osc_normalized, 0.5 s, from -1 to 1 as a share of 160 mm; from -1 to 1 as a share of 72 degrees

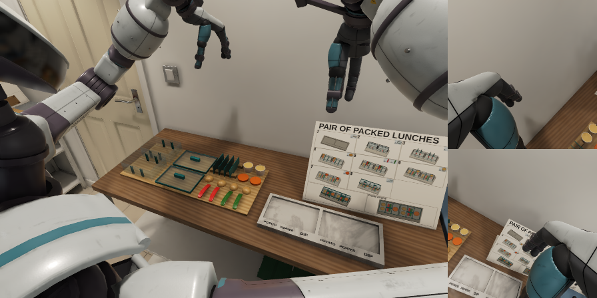R 636 -223 482, -18 -6 -98, 97 17 -19, 118, tips 21 -11 153, 30 127 154, 6 128 154. L 719 240 488, 0 0 -100, -100 0 0, 119, tips 22 14 152, 30 -130 154, 6 -130 154. Base. Camera 88 -388 716, 59 57 -57, 66 -75 -6

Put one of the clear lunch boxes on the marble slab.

[-0.422, 0.079, -0.733, 0.072, 0.369, 0.329, -0.79, 0.001, 0.030, -0.002, 0.000, -0.009, -0.005, 0.000, -0.028, 0.001, 0.000, 0.000, 0.000, 0.000, 0.000, 0.000, -1.00, 0.000, 0.000, 0.000, 0.000, 0.000, 0.000, 0.000, 0.000, 0.000, 0.000, 0.000, 0.000]
